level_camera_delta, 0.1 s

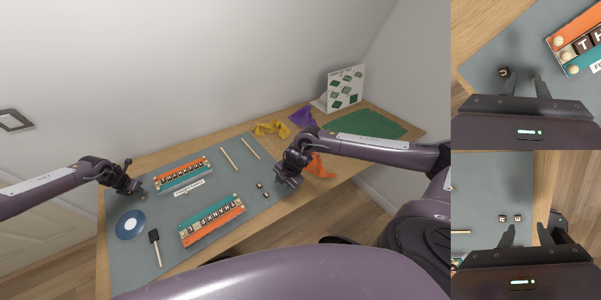R 248 630 321, 0 100 0, 55 0 -83, 47. L -433 708 338, -4 98 20, 98 8 -17, 38. Base. Head -14 50. Camera 1577, 0 77 64, 100 0 0

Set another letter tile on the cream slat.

R500500500 L451511508506467493500 B500500500
